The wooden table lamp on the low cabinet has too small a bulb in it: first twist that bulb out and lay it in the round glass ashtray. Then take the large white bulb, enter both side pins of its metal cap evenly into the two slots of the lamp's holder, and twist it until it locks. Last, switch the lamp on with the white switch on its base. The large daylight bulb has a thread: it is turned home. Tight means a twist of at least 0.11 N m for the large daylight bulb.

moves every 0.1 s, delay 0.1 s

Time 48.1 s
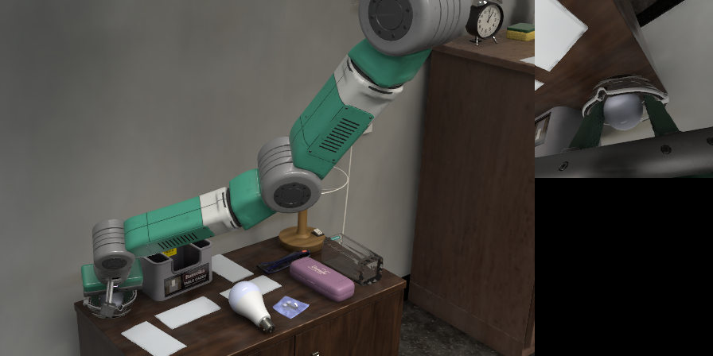C522 R427707590483583554404500471052e515622550

R506464502500507500500
R511467503500513500504
R514475503500517500500
R517483504500519499503
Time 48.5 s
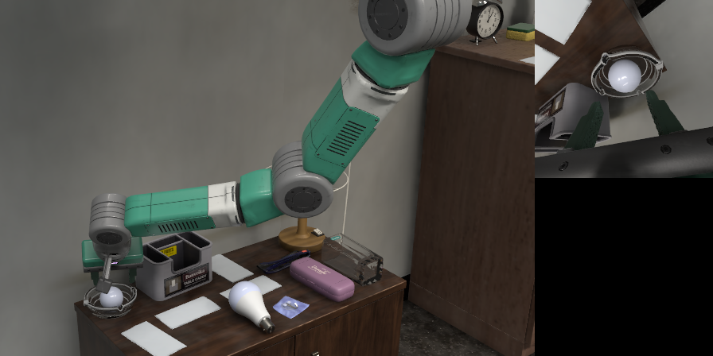C522 R430694591491583555401499485058e519624551

R518488504501520499500
R517488504501521499504
R517489503501520500500
R517489503500520500503
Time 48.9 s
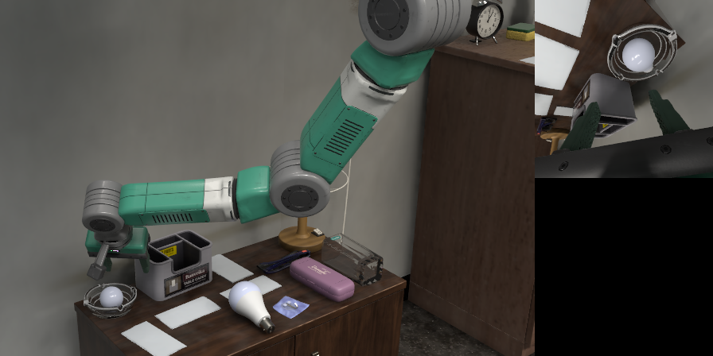C522 R437689593507582556401500513065e518623550

R518489503500520500500
R517489503500520499504
R516489502500520499500
R516490502500520499500
